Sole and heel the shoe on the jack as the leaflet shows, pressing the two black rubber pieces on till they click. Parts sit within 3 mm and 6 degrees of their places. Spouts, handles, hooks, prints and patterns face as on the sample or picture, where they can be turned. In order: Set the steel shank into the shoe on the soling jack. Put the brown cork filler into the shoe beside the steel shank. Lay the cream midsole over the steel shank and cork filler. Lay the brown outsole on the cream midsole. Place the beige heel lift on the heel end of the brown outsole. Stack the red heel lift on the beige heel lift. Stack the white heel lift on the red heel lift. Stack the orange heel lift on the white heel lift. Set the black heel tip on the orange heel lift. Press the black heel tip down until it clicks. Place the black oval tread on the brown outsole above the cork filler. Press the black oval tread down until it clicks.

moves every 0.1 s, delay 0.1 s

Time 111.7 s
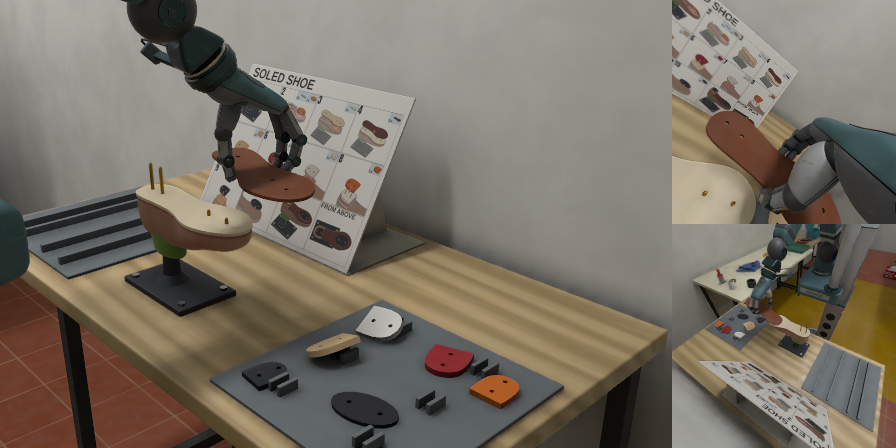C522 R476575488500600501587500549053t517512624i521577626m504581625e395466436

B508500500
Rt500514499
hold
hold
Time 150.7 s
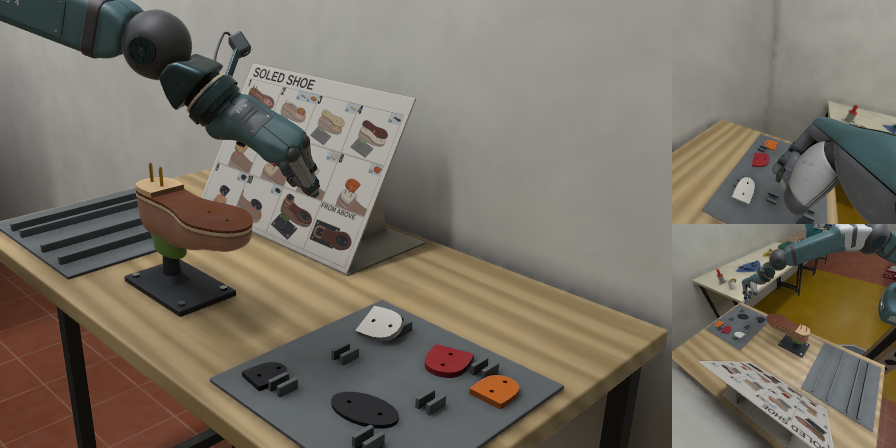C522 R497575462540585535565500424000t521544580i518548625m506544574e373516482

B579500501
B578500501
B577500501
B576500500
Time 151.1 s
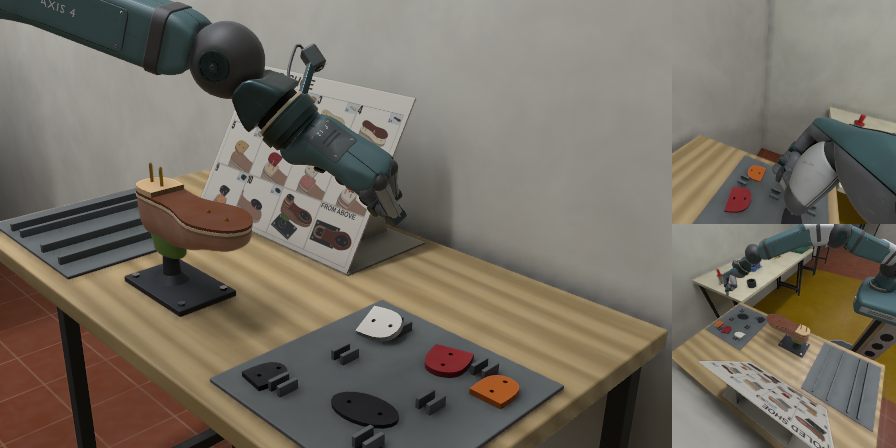C522 R519575440540585535566500424000t521544580i518548625m506544574e395516459

B574500500
B571500500
B568500501
B565500501
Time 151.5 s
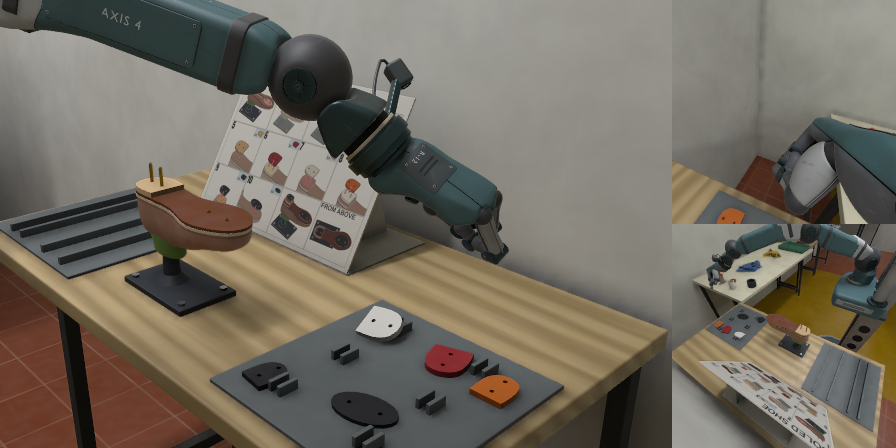C522 R540575418540585535566500425000t521544580i518548625m506544574e416516438

B562500501
B557500500
B553500500
B548500500
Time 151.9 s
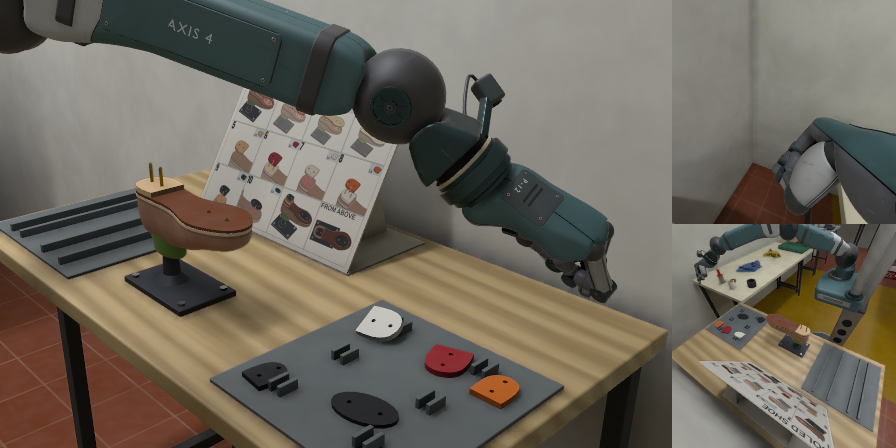C522 R557575400540585535566500425000t521544580i518548625m506544574e432516421

B543500501
B538500501
B533500500
B527500500
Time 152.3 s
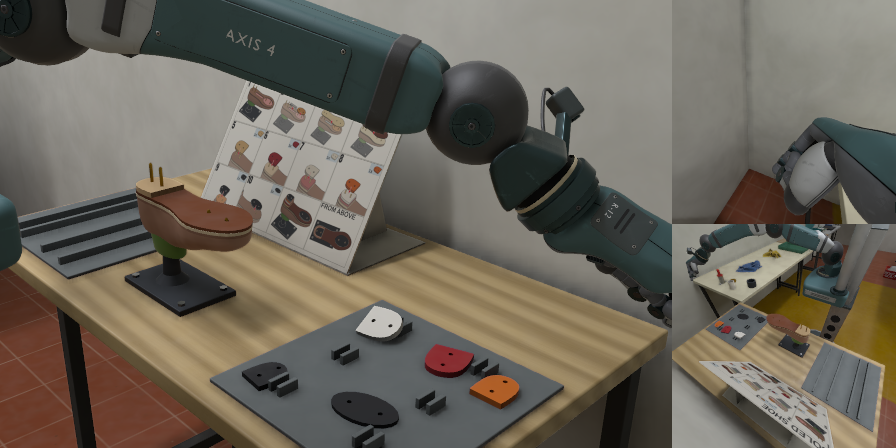C522 R569575388540585535566500425000t521544580i518548625m506544574e444516409

B521500500
B516500500
B510500500
hold
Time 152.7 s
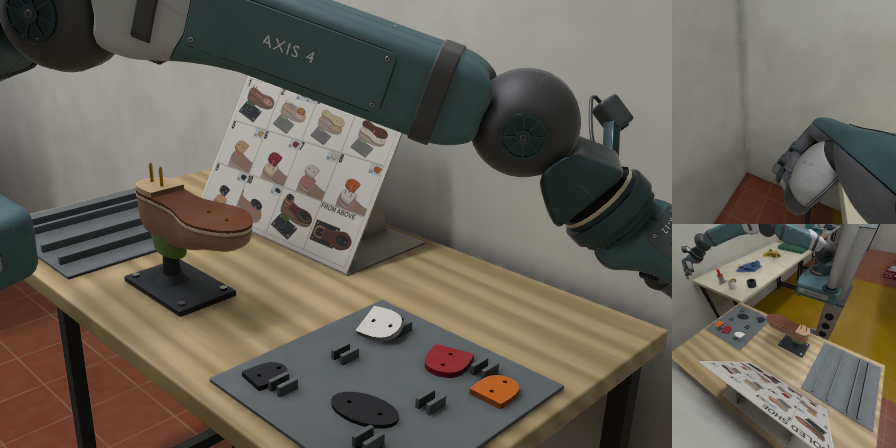C522 R575575382540585535566500425000t521544580i518548625m506544574e448516404

hold
R498500503
R495506511499498501500
R491513522498495502500
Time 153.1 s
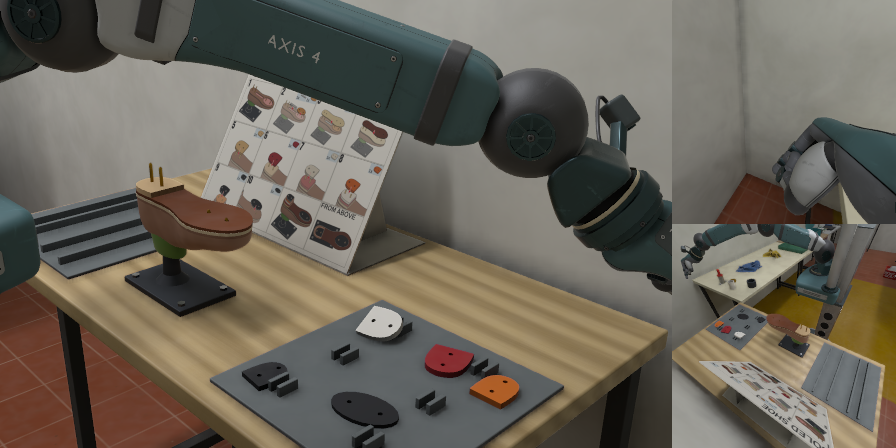C522 R575575383540585535566500425000t521544580i518548625m506544574e448514405

R486519535497492503500
R481523544496490503500
R478526547496489503500
R476526547496489503500
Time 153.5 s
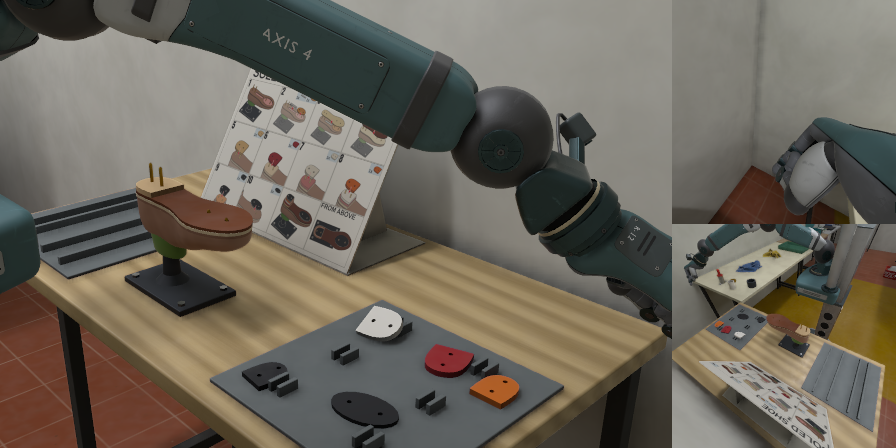C522 R568584397533588535574499433000t521544580i518548625m506544574e446507411

R475526545496489504500
R475526545496489504500
R474527544496489504500
R473527543496488503500
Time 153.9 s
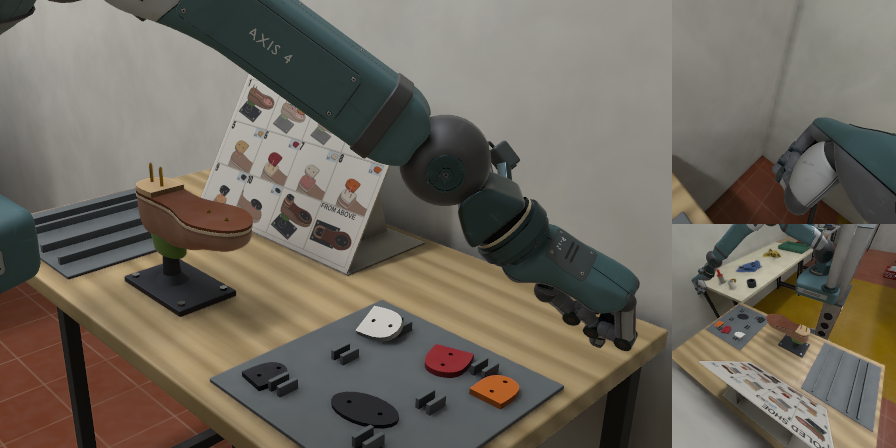C522 R558595415523591534584499445000t521544580i518548625m506544574e444502418

R471526542495488503500
R471526541496488503500
R470526539496489503500
R469527537496489503500
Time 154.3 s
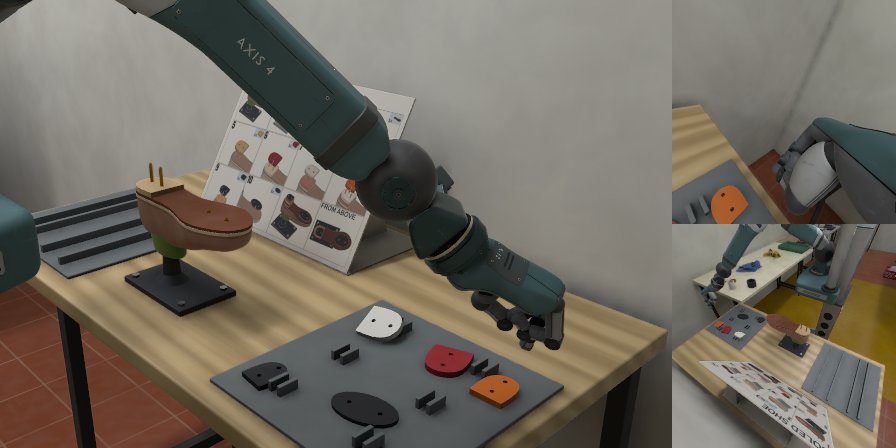C522 R546606432514594531592499460000t521544580i518548625m506544574e443500424

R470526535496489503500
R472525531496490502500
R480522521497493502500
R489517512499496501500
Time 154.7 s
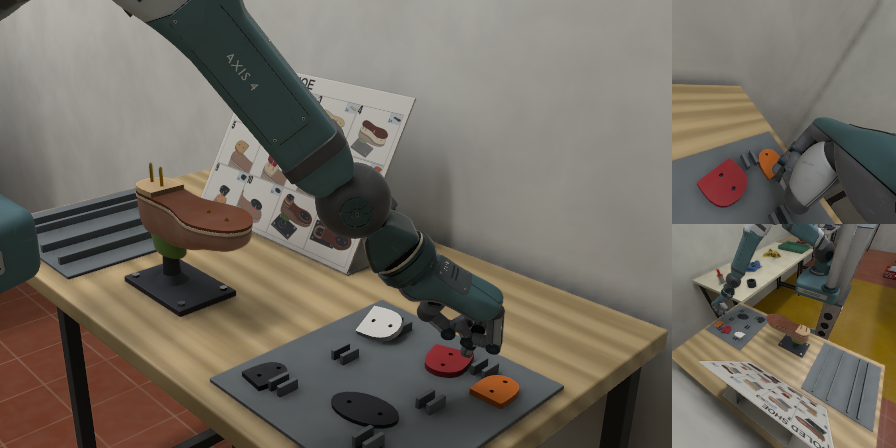C522 R534616444507596527596500474000t521544580i518548625m506544574e443501429

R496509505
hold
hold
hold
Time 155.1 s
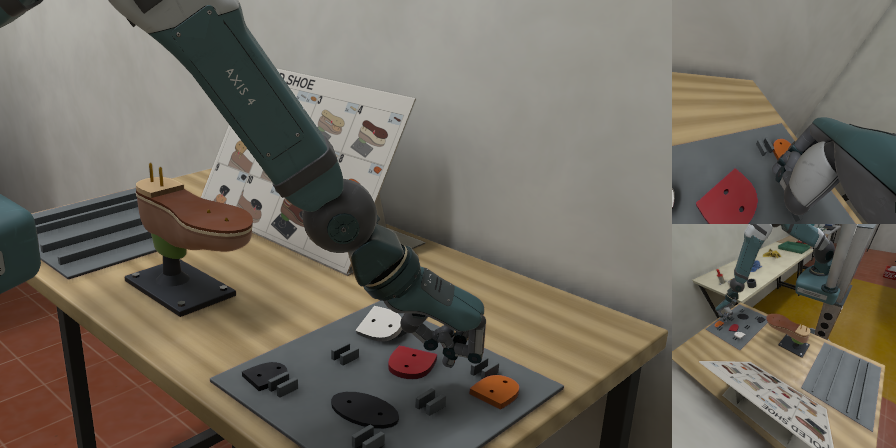C522 R532620446506596526597500476000t521544580i518548625m506544574e444502430

hold
R503489497500501500500
R507476492501503500500
R512460487502505499500
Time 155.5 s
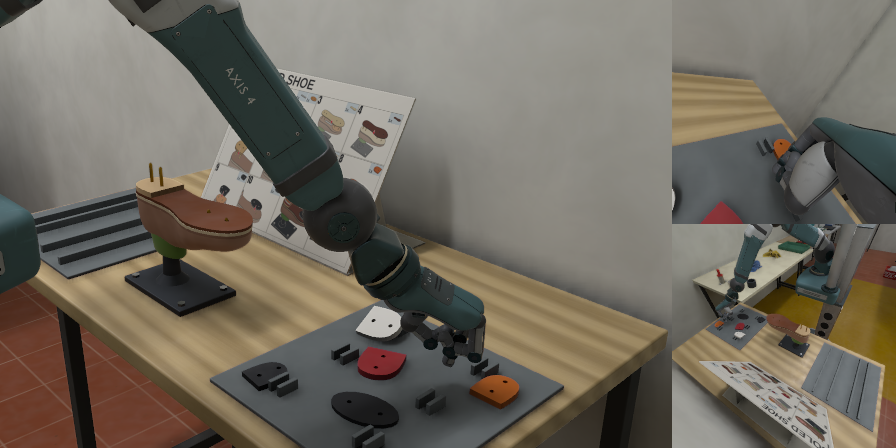C522 R533617445506596527597501475000t521544580i518548625m506544574e442500429

R514452483502506499500
R516446481502506499500
R516445481502506499500
R516446481502506499500
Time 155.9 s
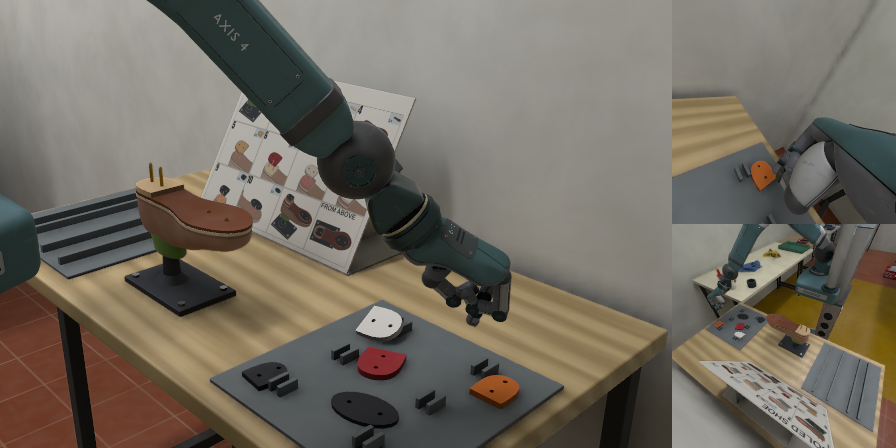C522 R539597439510595529594500467000t521544580i518548625m506544574e436491426

R515448480502506499500
R512457483502505499500
R509467487502504500500
R505483493501502500500
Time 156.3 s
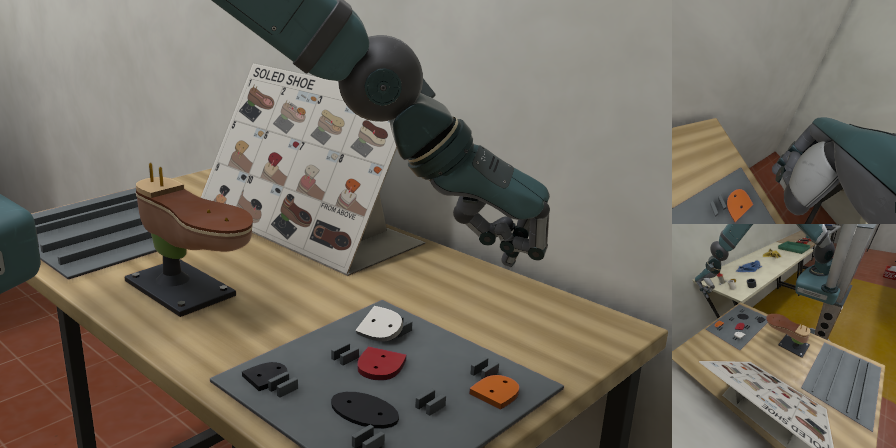C522 R544578432513594531592500460000t521544580i518548625m506544574e432487423

hold
hold
hold
Rt500500502i499503501
Rt499498518i498517504
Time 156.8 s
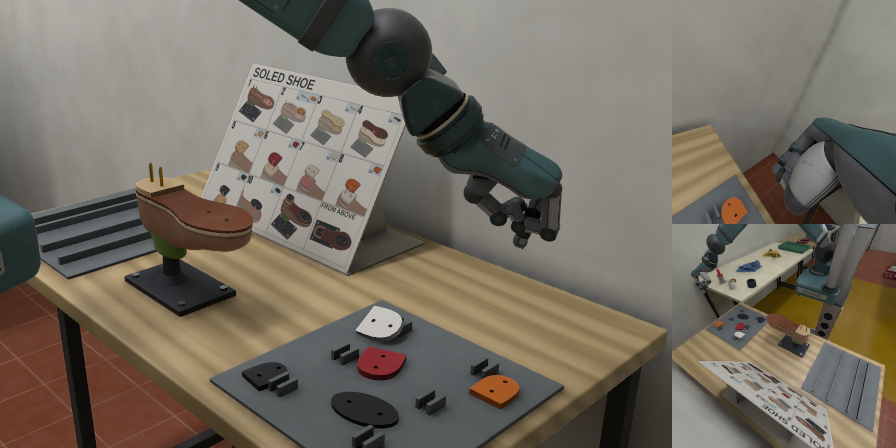C522 R545575431514594531591500459000t521544581i517548625m506544574e432486423

Rt497481538i498532504
Rt495458540i498549499
Rt496448525i500538497
Rt497460507i500524496
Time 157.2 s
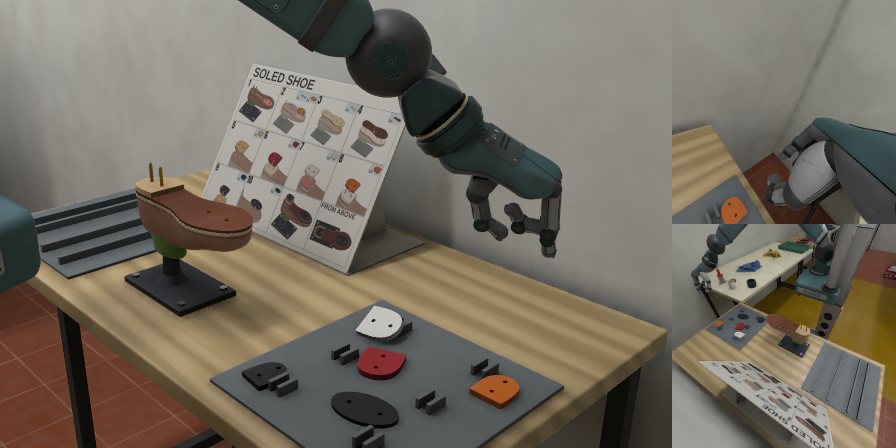C522 R545575431514594531591500459044t516508625i515592627m506544574e432486423

Rt499482499i500513497
Rt499493498i500510497
hold
hold
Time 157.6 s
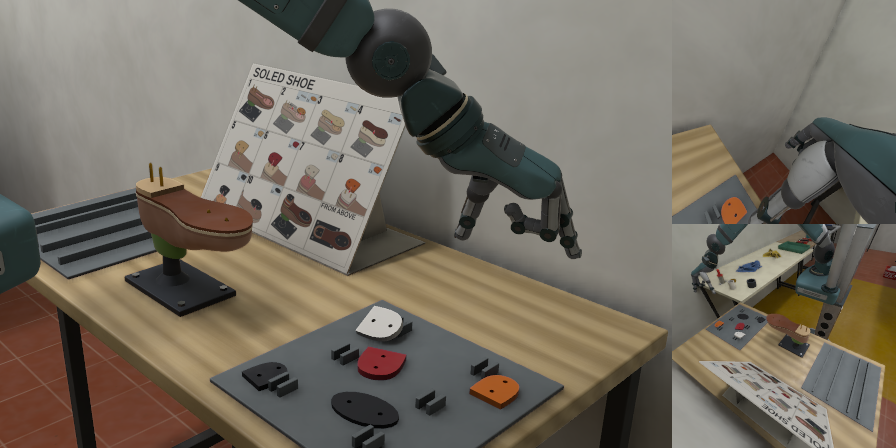C522 R545575431514594531591500459070t515489623i515603625m506544574e432486423

hold
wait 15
B498500500
B488500500
B472500500
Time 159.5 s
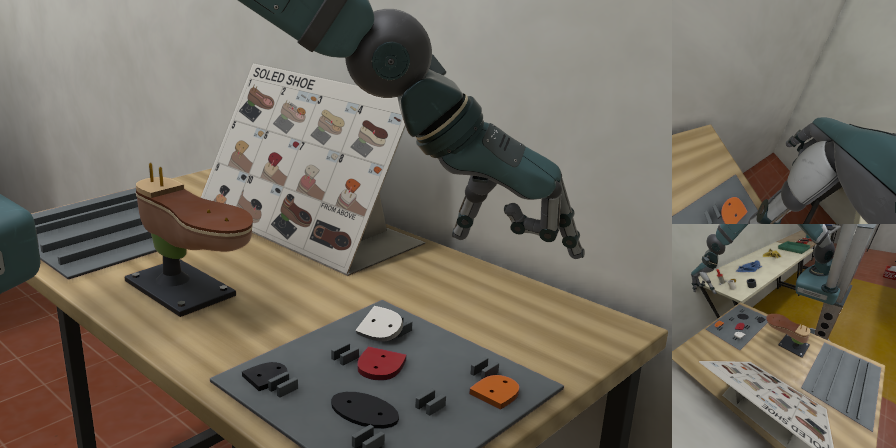C522 R545575432514594531591500459071t515488623i515604624m506544574e431486424

R498498502 B456500500
B446500500
B442500500
B445500500
